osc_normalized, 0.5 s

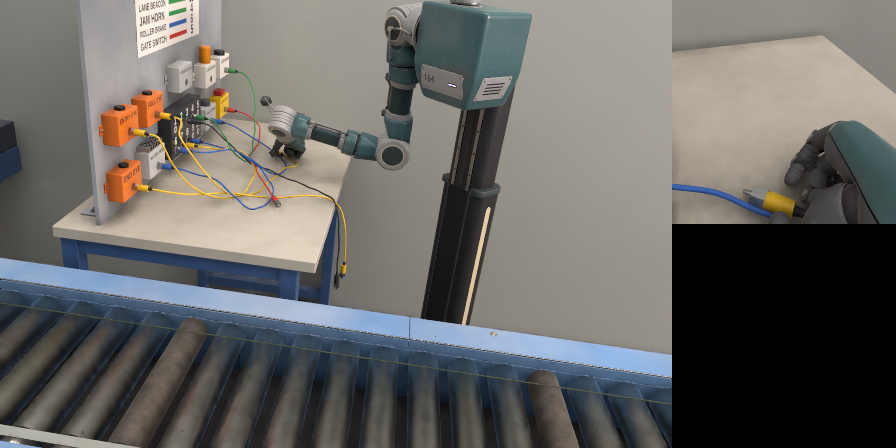R 187 -540 854, 9 -55 -83, -98 -17 1, 12, tips 17 27 106, 17 66 108, 6 44 74, -10 40 66, -21 40 59. Base. Camera 1139 989 1486, -56 -71 -43, -81 58 9

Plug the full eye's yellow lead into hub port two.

[-0.095, -0.024, -0.001, 0.004, 0.000, -0.140, 0.75, 0.000, 0.000, 0.000, 0.000, 0.000, 0.000, 0.000, 0.000, 0.000, 0.000, 0.000, 0.000, 0.000, 0.000, 0.000, 0.000, 0.000, 0.000]
